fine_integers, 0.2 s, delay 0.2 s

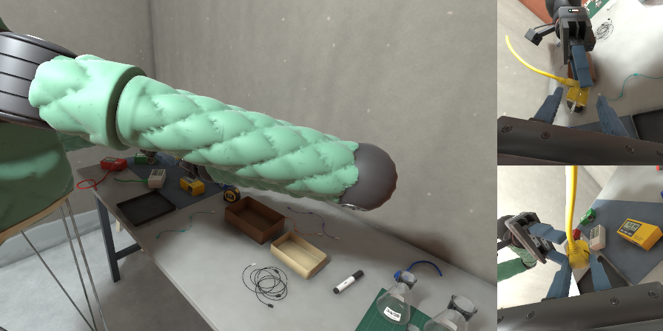R 549 -134 216, 36 88 -32, 63 -48 -61, 29. L 557 -95 232, 10 -88 -46, -50 36 -79, 55. Base. Camera -175 -730 674, 82 36 -44, 43 -90 7
54929,-13426,21640,-19347,-4733,-8399,2917,55685,-9478,23239,7275,-24266,15163,5544,0,0,0

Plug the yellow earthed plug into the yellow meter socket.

55386,-13284,21589,-19595,-4123,-8763,1971,56145,-8816,23256,7401,-24261,14935,5544,-5,-2,-2
